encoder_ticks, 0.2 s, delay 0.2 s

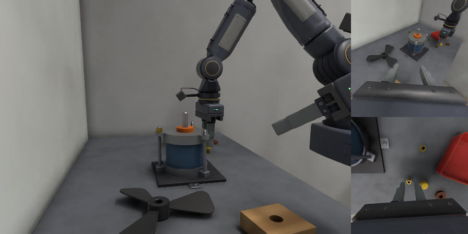R joints 18 29 -17 112 -18 30 -7, 371 -399 36, 1 0 -100, -17 -98 0, 24. L joints 22 43 41 123 -42 -7 -23, 443 -36 157, 35 -77 -53, -91 -41 0, 56. Torso joints 487. Base. Camera 790 266 235, -42 -90 -15, -91 42 -1
2251,2377,1858,3319,1847,2394,1964,24,2293,2541,2511,3449,1570,1970,1786,56,487,0,0,2048

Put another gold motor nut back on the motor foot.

2243,2407,1839,3316,1868,2368,2025,24,2293,2541,2511,3449,1570,1970,1786,56,487,0,0,2048
